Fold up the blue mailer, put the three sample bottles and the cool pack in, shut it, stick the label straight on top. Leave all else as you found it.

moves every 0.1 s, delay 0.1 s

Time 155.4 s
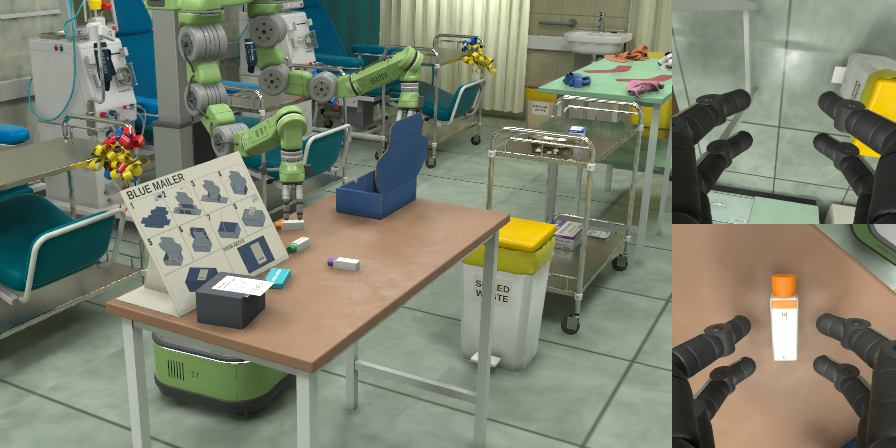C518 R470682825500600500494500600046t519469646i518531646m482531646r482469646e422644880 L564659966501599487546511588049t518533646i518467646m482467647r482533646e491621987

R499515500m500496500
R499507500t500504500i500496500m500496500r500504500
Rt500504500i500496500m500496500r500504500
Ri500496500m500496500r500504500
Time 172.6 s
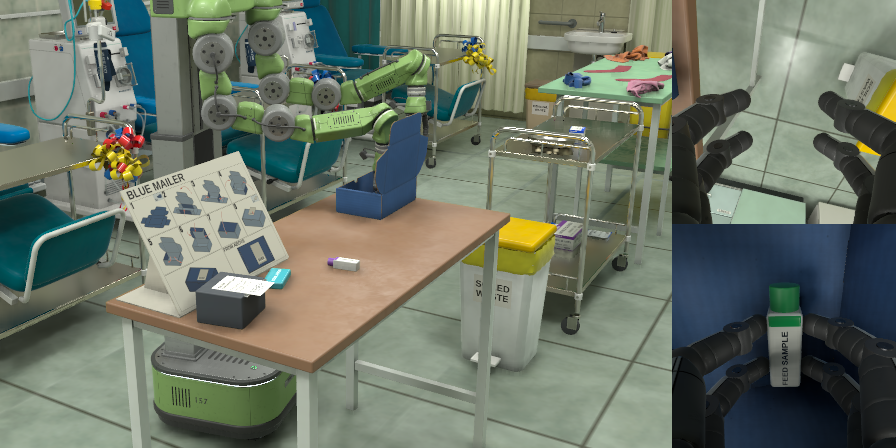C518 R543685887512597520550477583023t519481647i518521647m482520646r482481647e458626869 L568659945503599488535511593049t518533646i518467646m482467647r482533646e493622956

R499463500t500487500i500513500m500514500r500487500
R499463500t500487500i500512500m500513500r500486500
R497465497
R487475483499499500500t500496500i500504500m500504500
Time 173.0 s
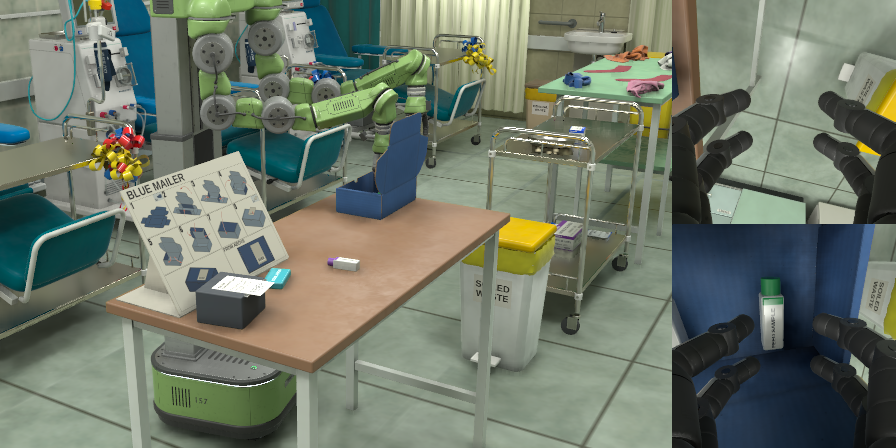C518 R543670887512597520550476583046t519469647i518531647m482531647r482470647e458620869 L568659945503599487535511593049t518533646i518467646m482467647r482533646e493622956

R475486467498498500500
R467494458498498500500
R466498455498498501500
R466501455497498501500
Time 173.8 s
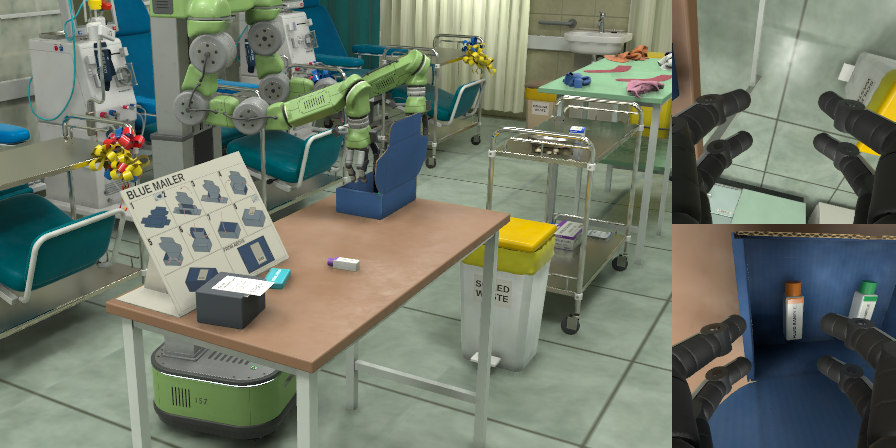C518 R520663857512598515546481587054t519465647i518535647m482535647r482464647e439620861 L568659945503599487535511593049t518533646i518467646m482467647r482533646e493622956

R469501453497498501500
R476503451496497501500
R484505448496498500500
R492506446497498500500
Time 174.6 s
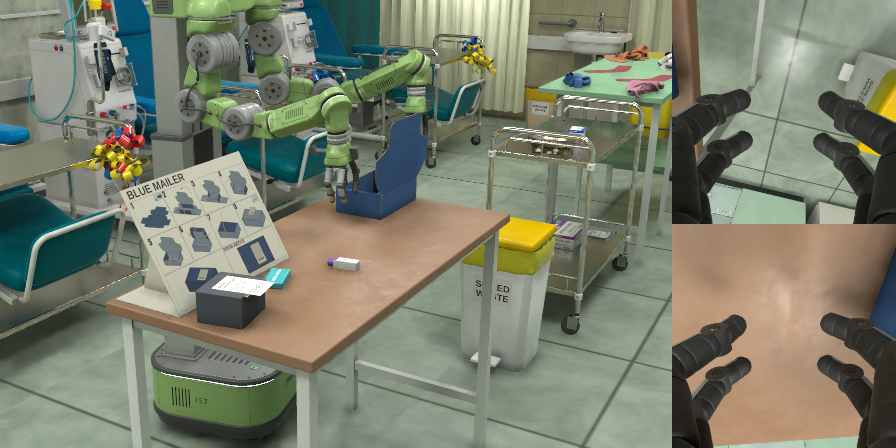C518 R506666814510599508540488591054t519465647i518535647m482535647r482464647e437622850 L568659945503599488535511593049t518533646i518467646m482467647r482533646e493622956

R500507445496498499500
R500506446496498500500
R500506445496498500500
R500507445496498500500
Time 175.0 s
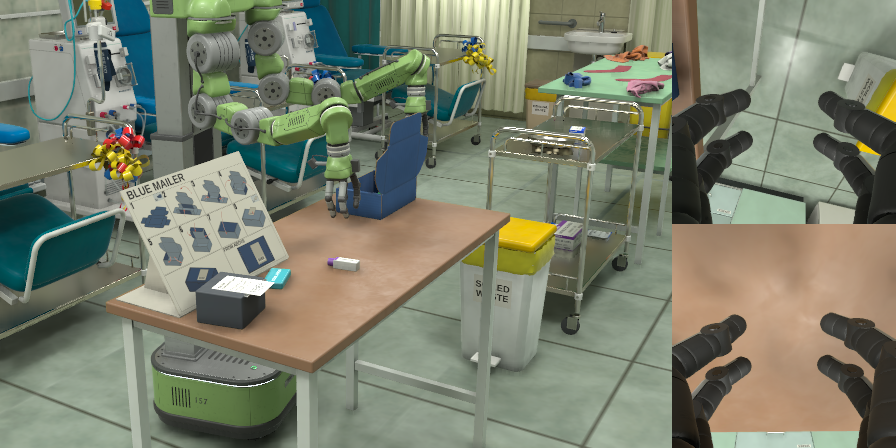C518 R506669791510599505537492592054t519465647i518535647m482535647r482464647e443623838 L568659945503599488535511593049t518533646i518467646m482467647r482533646e493622956

R500507445496498499500
R501507445496499499500
R501506446496499499500
R500506446496498500500
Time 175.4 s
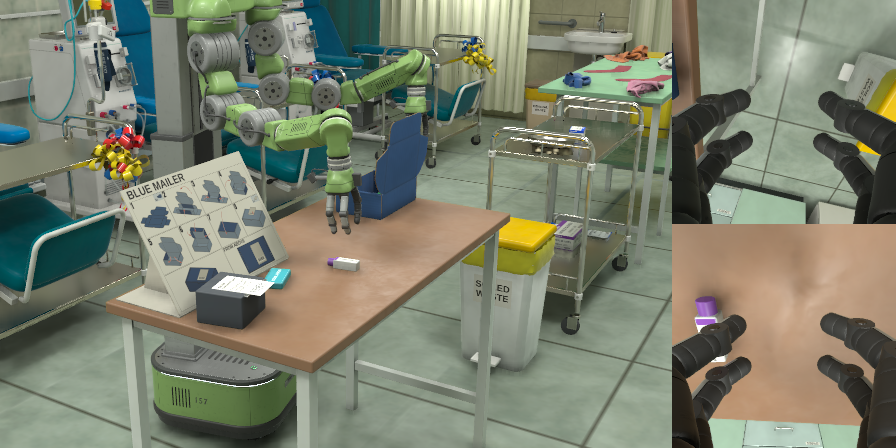C518 R507672768510600501535495594054t519465647i518535647m482535647r482464647e449620824 L568659945503599488535511593049t518533646i518467646m482467647r482533646e493622956

R500506449496498500500
R500503468
Re502510494
R499499500498500499500
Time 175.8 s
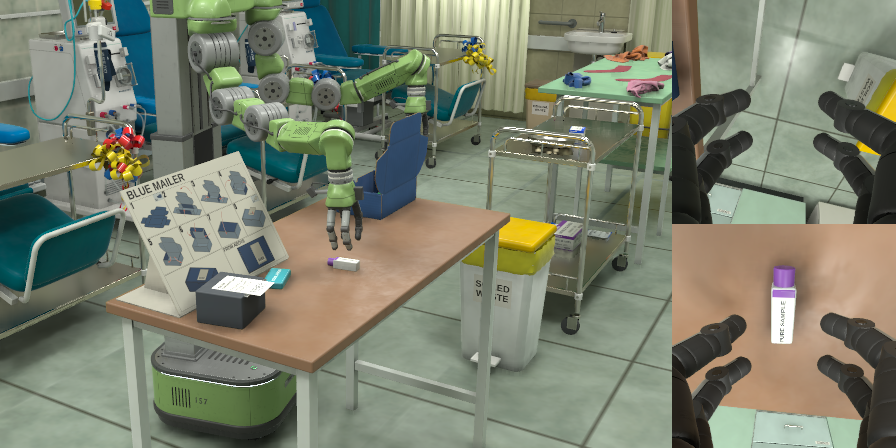C518 R507675748509600499532498595054t519465647i518535647m482535647r482464647e454613811 L568659944503599488535511593049t518533646i518467646m482467647r482533646e493622956

hold
hold
R500499501
hold
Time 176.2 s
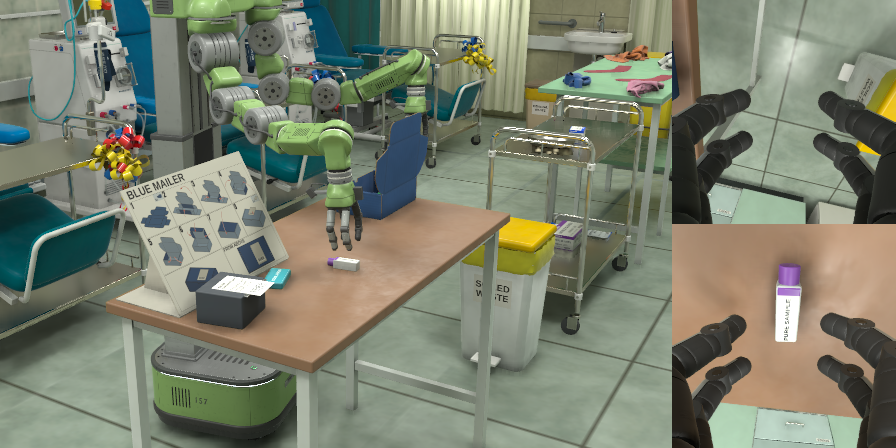C518 R507675748510599497532500595054t519465647i518535647m482535647r482464647e454616811 L568659945503599488535511593049t518533646i518467646m482467647r482533646e493622956

R500499501
R500499502
R500499502
hold
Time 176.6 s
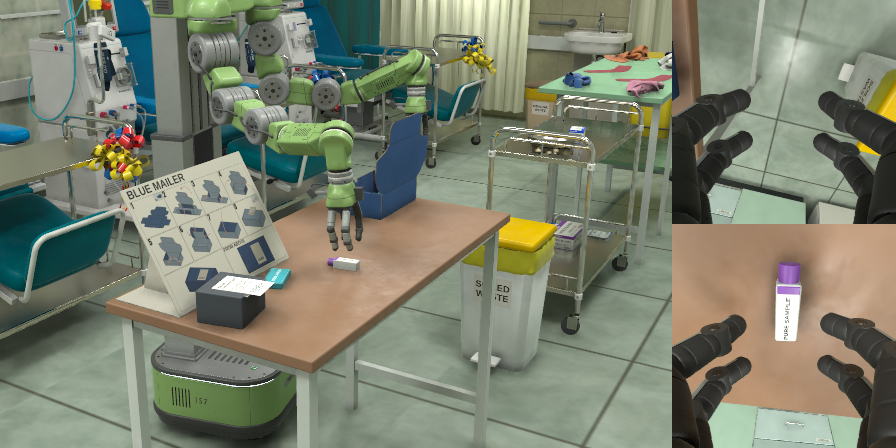C518 R507675748510599497533500595054t519465647i518535647m482535647r482464647e454616811 L568659945503599488535511593049t518533646i518467646m482467647r482533646e493622956

hold
R499511503500503500500t500505500i500495500m500495500r500505500
R498522504500506500500
R498528504t500505500i500495500m500495500r500505500
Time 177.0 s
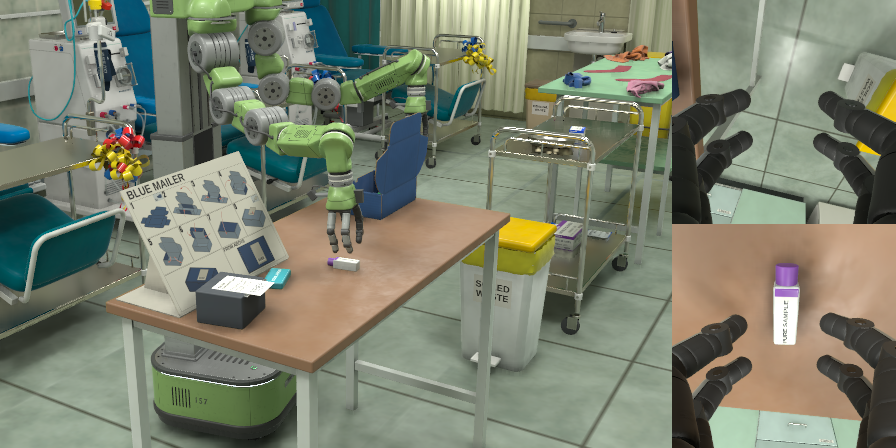C518 R507678748510599497535500594050t519467647i518533647m482533647r482466647e454617812 L568659945503599488535511593049t518533646i518467646m482467647r482533646e493622956

R499525502t500505500i500494500m500495500r500505500
R499521501t500505500i500494500m500495500r500505500
R499513501t500506500i500494500m500495500r500505500
R499506501t500506500i500494500m500495500r500505500
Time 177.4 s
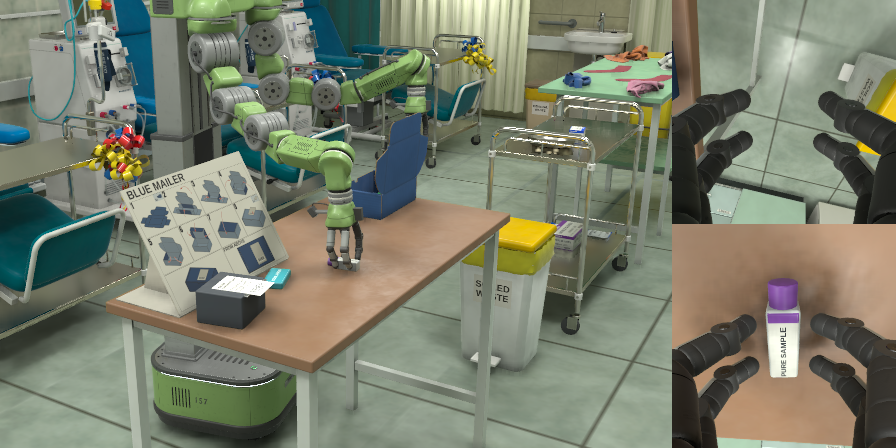C518 R507688749510599497537499593037t519473647i518527647m482528647r482472647e454620812 L568659945503599488535511593049t518533646i518467646m482467647r482533646e493622956

Rt500506500i500494500m500495500r500505500
Rt500506500i500494500m500495500r500505500
Rt500505500i500494500m500495500r500505500
Rt500505500i500494500m500495500r500505500
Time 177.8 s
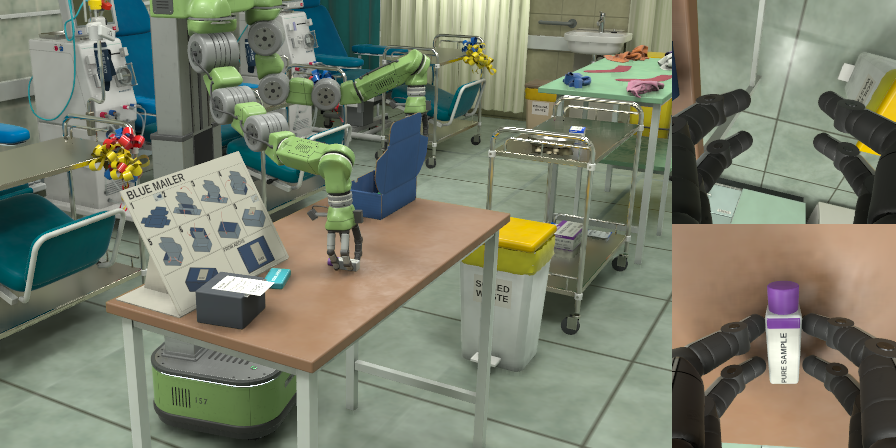C518 R507689749510599496537500593023t519481647i518520647m482522647r482478647e454621812 L568659945503599488535511593049t518533646i518467646m482467647r482533646e493622956

Rt500501500i500499500m500495500r500505500
Rm500495500r500506500
Rt500503499i500496498m500498499r500502499
Rt500508497i500489496m500493497r500508497
Rt500512496i500483494m500486495r500514495
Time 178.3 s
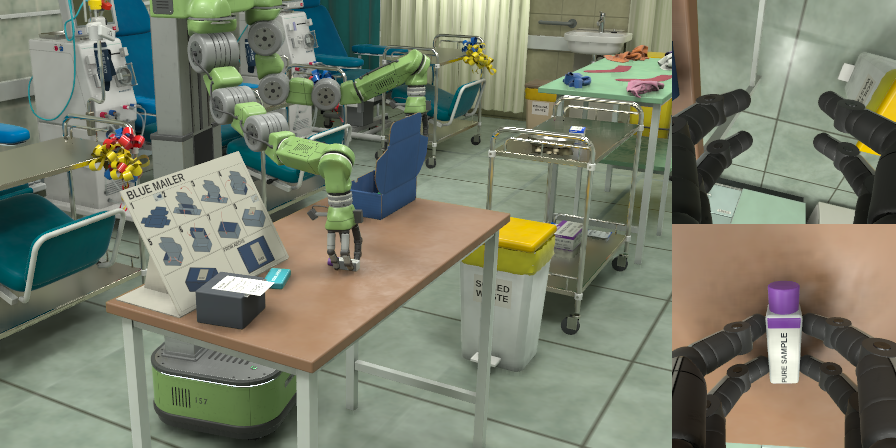C518 R507689749510599496537500593022t519482647i518519647m482518647r482481647e454621812 L568659945503599488535511593049t518533646i518467646m482467647r482533646e493622956

Rt500514494i500480492m500483493r500517493
Rt500513495i500481493
Rm500484494e500505501
R498498502
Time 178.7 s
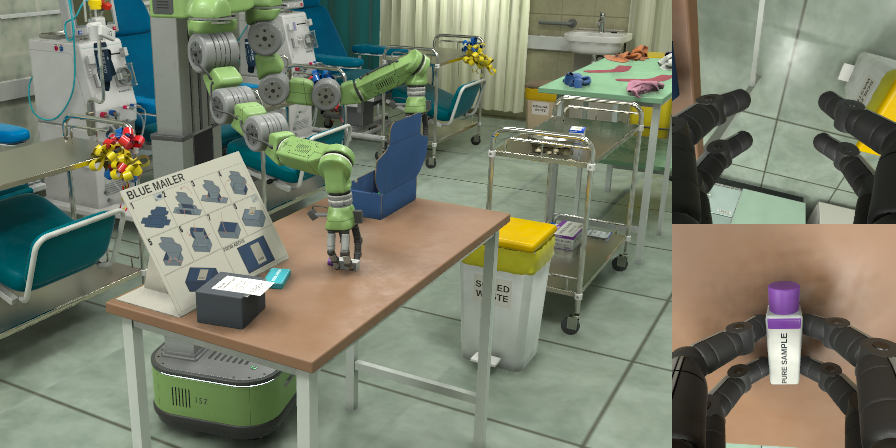C518 R507689749510599496537500593018t519483647i518518647m482517646r482483646e454621812 L568659945503599488535511593049t518533646i518467646m482467647r482533646e493622956

hold
R499498501
hold
hold
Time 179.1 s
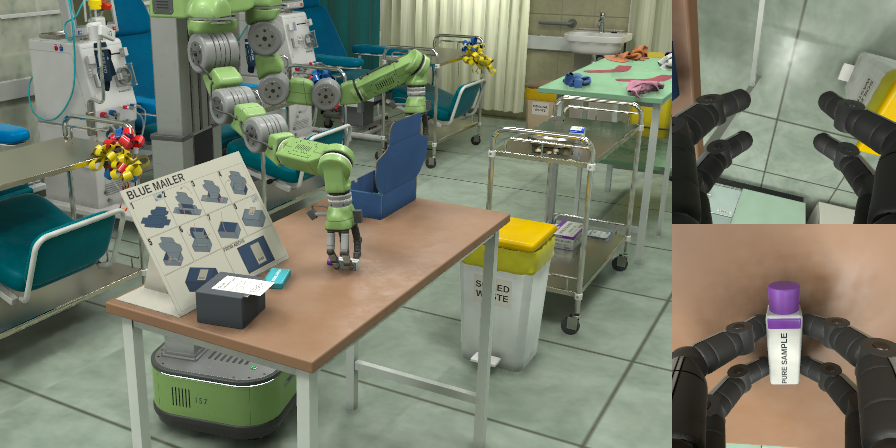C518 R507689749510599496537500593018t519483647i518518647m482517646r482483646e453622813 L568659945503599488535511593049t518533646i518467646m482467647r482533646e493622956

R499484503
R499470507
R499469521499501500500e497506516
R499476538e494515525
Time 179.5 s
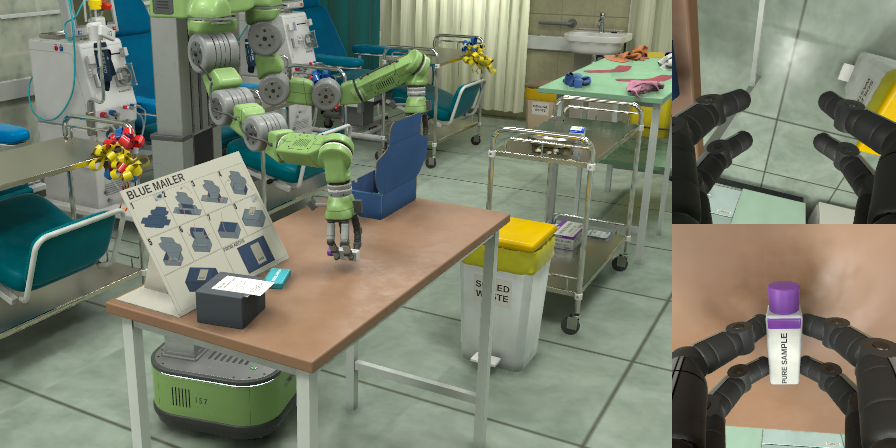C518 R507682750510599496538500593018t519483647i518518647m482517646r482483646e453621814 L568659944503599488535511593049t518533646i518467646m482467647r482533646e493622956

R499482549500502500500
R499487553501502500500
R498490555
R498490555501501501500
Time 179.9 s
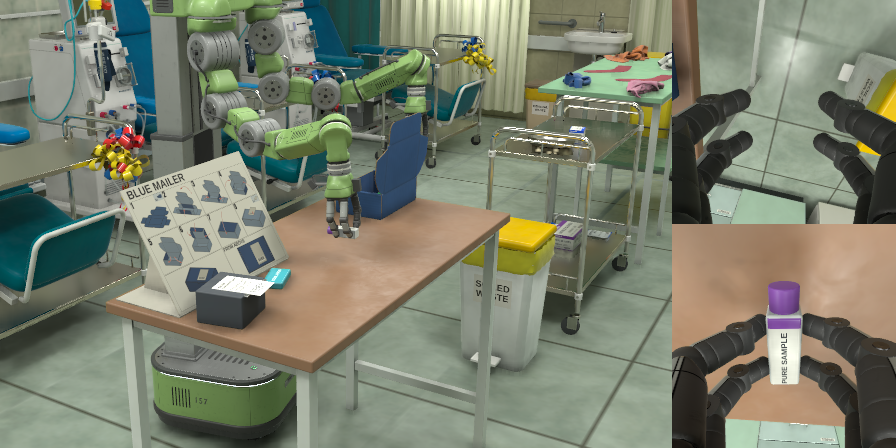C518 R506675771510599495540501592018t519483647i518518647m482517646r482483646e449628827 L568659945503599488535511593049t518533646i518467646m482467647r482533646e493621956

R499490556501502501500
R499490555501502500500
R499490555501502500500
R498491555
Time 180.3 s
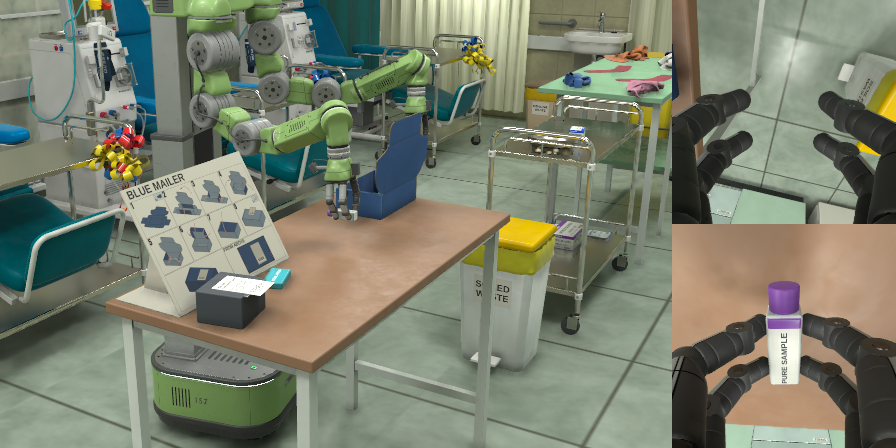C518 R506670794510599494542501591018t519483647i518518647m482517646r482483646e443631841 L568659945503599488535511593049t518533646i518467646m482467647r482533646e493621956

R499491555501501501500
R499491556501502501500
R499490555501502500500
R499490555502502500500e489497518
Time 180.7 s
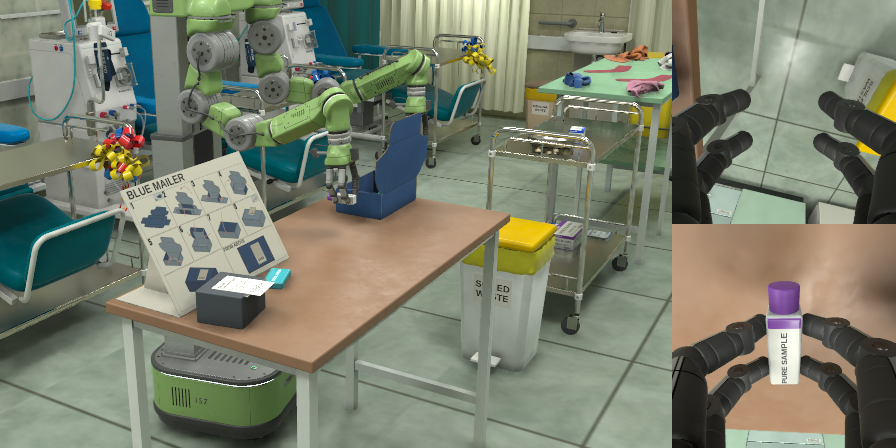C518 R506667817509599494545501589018t519483647i518518647m482517646r482483646e436631853 L568659945503599488535511593049t518533646i518467646m482467647r482533646e493621956

R502491554
R508493554501502500500
R516496551
R524498549501502500500
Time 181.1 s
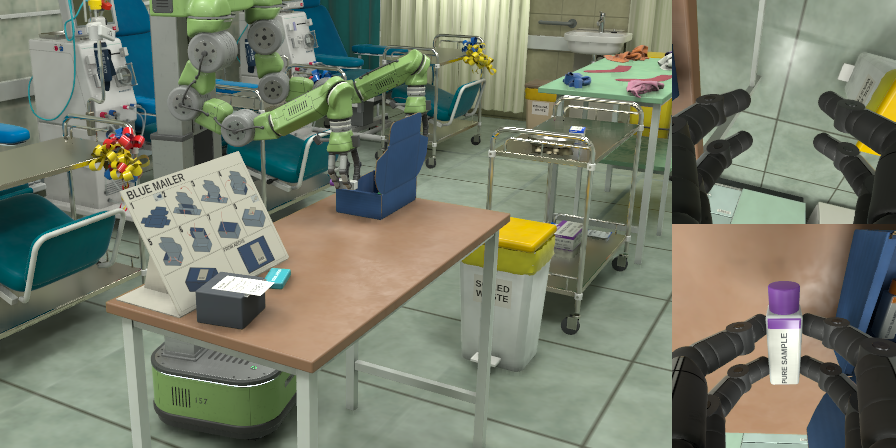C518 R509663840509599494547501588018t519483647i518518647m482517646r482483646e432629860 L568659945503599488535511593049t518533646i518467646m482467647r482533646e493621956

R530498546
R532499544501501500500
R533500544501502500500
R532500543
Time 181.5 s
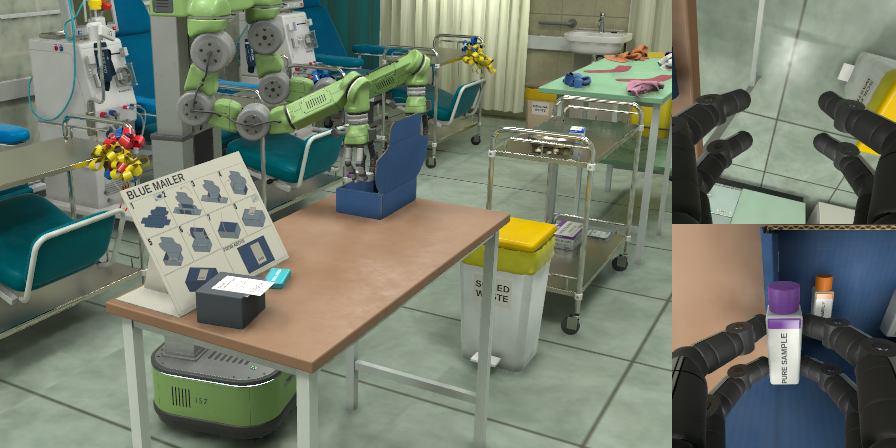C518 R522663859508599494549501587018t519483647i518518647m482517646r482483646e441625864 L568659945503599488535511593049t518533646i518467646m482467647r482533646e493621956

R531504542501501499500
R528510538501502499500
R519519525
R509527512
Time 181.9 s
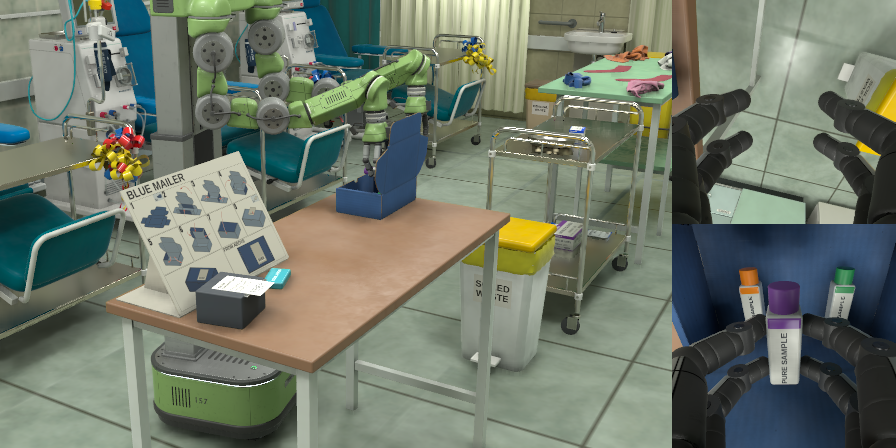C518 R535666876508600494552501586018t519483647i518518647m482517646r482483646e454622869 L568659945503599488535511593049t518533646i518467646m482467647r482533646e493621956

R502532503
R499533499
R499533499
R499532499
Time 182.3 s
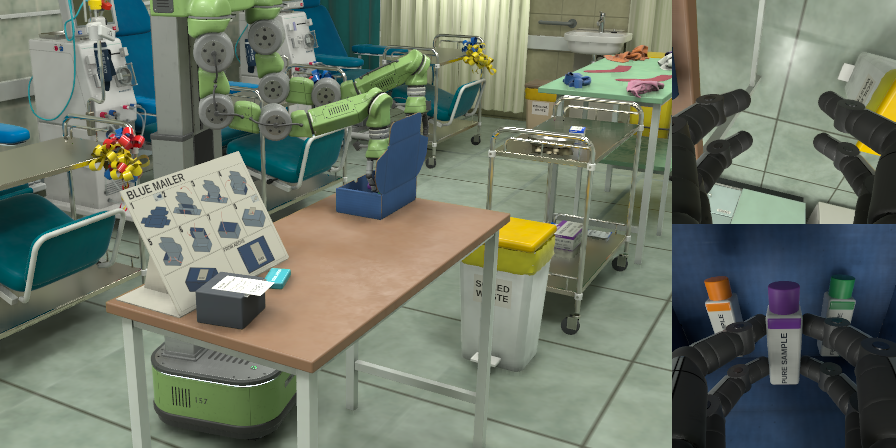C518 R536680877508600494552501586018t519483647i518518647m482517646r482483646e455627871 L568659945503599488535511593049t518533646i518467646m482467647r482533646e493621956

R499523499
R499513499e499511500 Le501499500
R499504500
hold
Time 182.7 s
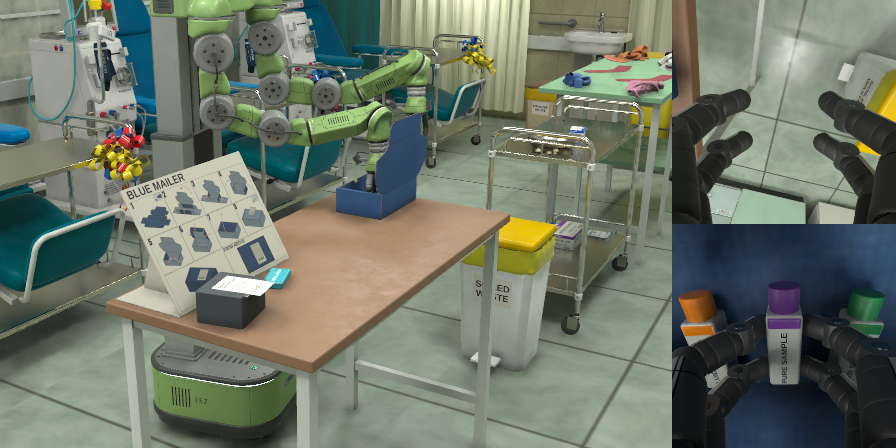C518 R536689877508600495551500586018t519483647i518518647m482517646r482483646e455631870 L568659945503599488535511593049t518533646i518467646m482467647r482533646e493621956

hold
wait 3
R499500498
hold
hold
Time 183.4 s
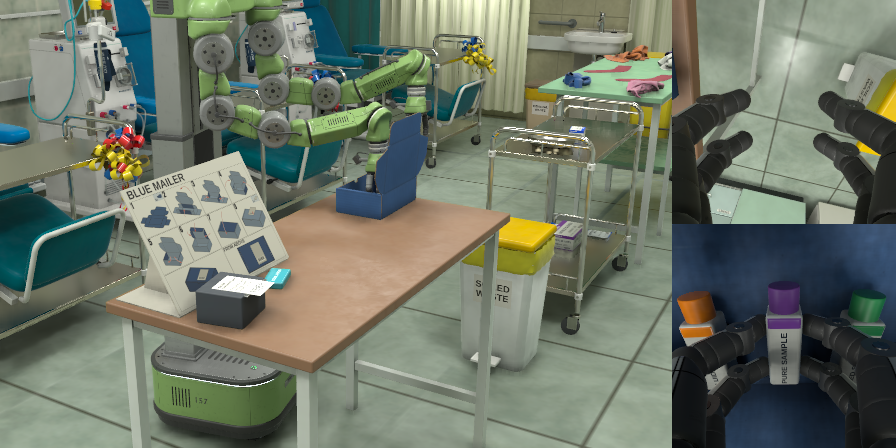C518 R536689877508599495551500586018t519483647i518518647m482517646r482483646e454632870 L568659945503599488535511593049t518533646i518467646m482467647r482533646e493621956

hold
Rt500506498i500491497m500492497r500508497
R499498499t500501500i500499500m500499500r500501500
Rt500499500i500501500m500501500r500499500
R498496499t500498500i500501500m500502500r500499500
R498483500t500498500i500502500m500502500r500498500
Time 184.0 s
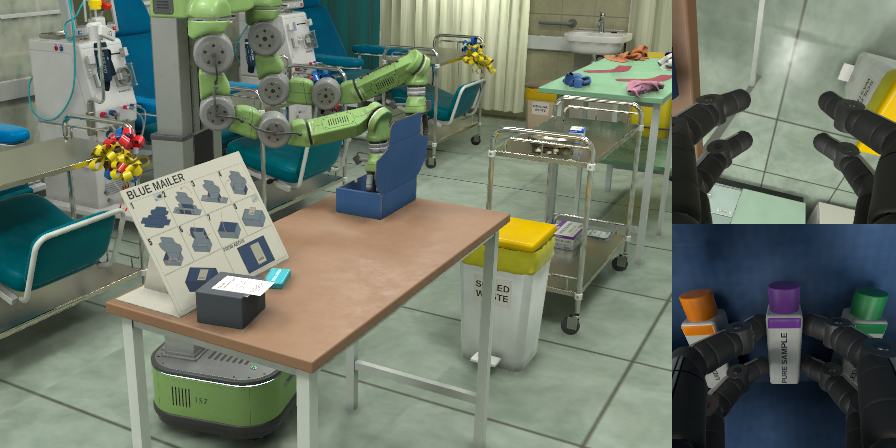C518 R537688877509599495552500586021t519482647i518519647m482519647r482481647e454632870 L568659945503599488535511593049t518533646i518467646m482467647r482533646e493621956

R499472500t500497500i500502500m500502500r500497500
R499478500t500493500i500507500m500507500r500493500
R498492499m500506500r500494500
hold
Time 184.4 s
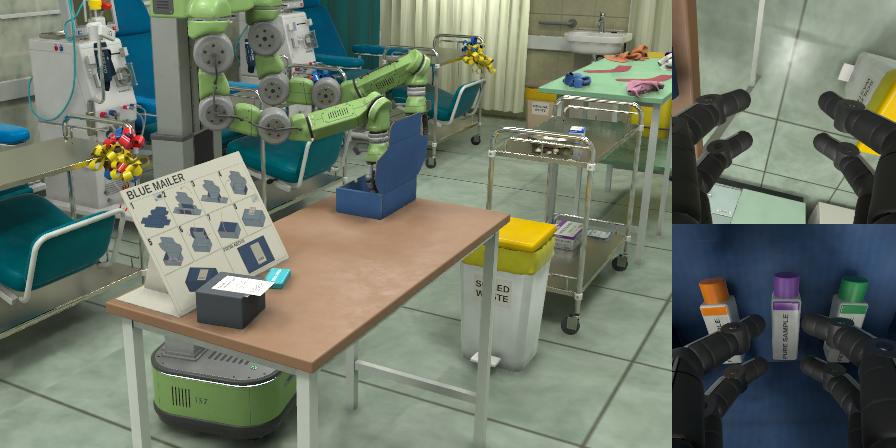C518 R536681877509599495552500586028t519478647i518522647m482522647r482478647e455629870 L568659945503599487535511593049t518533646i518467646m482467647r482533646e493621956

hold
R499499500
R499494500e501495500 L499494499e502497500
R499486500e501489500 L498486499e502490500
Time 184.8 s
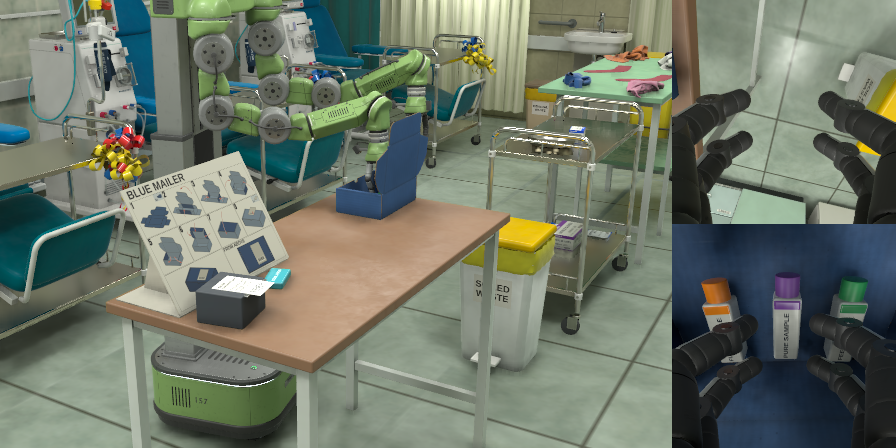C518 R536680877508599495552500586037t519474647i518527647m482526647r482474647e455629870 L568659945503599488535511593049t518533646i518467646m482467647r482533646e493621956

R499481499e502485500 L498480500e502484500
R499482499e501485500 L498481500e501483500
R498485500e500485500 L499484499e502485500
R499485500e501485500 L499485499e501485500
